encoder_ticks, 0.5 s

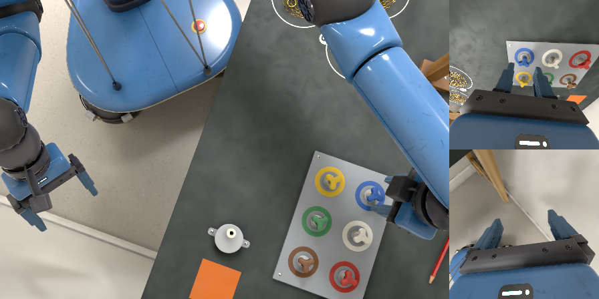R joints 9 0 132 0 -101 156, 490 -277 804, 52 -8 -85, 20 -96 21, 94. L joints 2 65 42 5 -112 -144, 714 225 881, -11 -8 -99, 59 -80 0, 41. Torso joints 509. Camera 606 -24 1608, -10 6 -99, 43 90 1
2146,2049,3548,2050,904,3826,94,2075,2783,2521,2101,768,405,41,509

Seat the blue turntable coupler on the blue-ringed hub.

done
